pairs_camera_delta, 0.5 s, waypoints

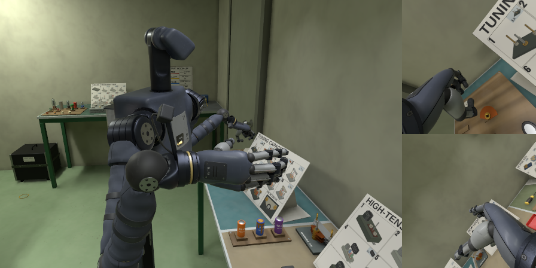R 110 30 547, 62 -21 76, 79 21 -58, 96, tips 15 -12 123, 21 106 124, 4 106 125, -13 107 122, -28 104 102. L 267 43 1593, 21 86 46, -97 24 -1, 17, tips 17 -25 107, 17 -69 108, 6 -44 74, -10 -40 66, -21 -39 59. Base. Camera 711, 0 -95 -32

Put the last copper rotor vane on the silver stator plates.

R: position x=+0 y=+0 z=+0 | L: position x=-11 y=+107 z=+98 rotation rx=-5.1 ry=-10.9 rz=+5.2 grip=-1 thumb thumb_x=+0 thumb_y=+0 thumb_z=+0 index index_x=+0 index_y=+1 index_z=+1 middle middle_x=+0 middle_y=+0 middle_z=-1 ring ring_x=+0 ring_y=+0 ring_z=-1 little little_x=+0 little_y=+0 little_z=-1 | base forward=+0 left=+0 turn_left=+0.0
